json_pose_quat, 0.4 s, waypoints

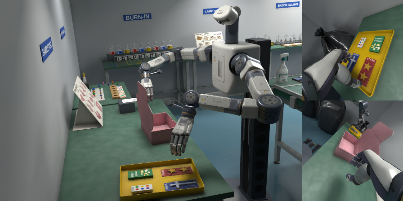R 496 -256 942, 2 18 -98, 9 98 18, 36, tips 15 22 124, 21 72 125, 4 72 125, -12 73 122, -27 75 109. L 502 435 924, 3 -1 -100, -68 -73 -2, 82, tips 15 2 125, 21 -95 125, 4 -96 125, -12 -96 122, -28 -97 106. Base. Camera 815 1592 1544, -16 -94 -31, -98 19 -7
{"right": {"position": [0.496, -0.256, 0.942], "rotation": [0.006, 0.047, 0.995, 0.088], "gripper": 0.036, "thumb": [0.015, 0.022, 0.124], "index": [0.021, 0.072, 0.125], "middle": [0.004, 0.072, 0.125], "ring": [-0.012, 0.073, 0.122], "little": [-0.027, 0.075, 0.109]}, "left": {"position": [0.502, 0.435, 0.924], "rotation": [0.003, -0.930, 0.366, -0.015], "gripper": 0.082, "thumb": [0.015, 0.002, 0.125], "index": [0.021, -0.095, 0.125], "middle": [0.004, -0.096, 0.125], "ring": [-0.012, -0.096, 0.122], "little": [-0.028, -0.097, 0.106]}, "base": [0.000, 0.000, 0.000]}

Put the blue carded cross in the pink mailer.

{"right": {"position": [0.496, -0.255, 0.942], "gripper": 0.035, "thumb": [0.016, 0.021, 0.124], "ring": [-0.012, 0.074, 0.122]}, "left": {"position": [0.523, 0.519, 0.906], "rotation": [-0.002, -0.993, 0.116, -0.003], "ring": [-0.012, -0.095, 0.122]}}
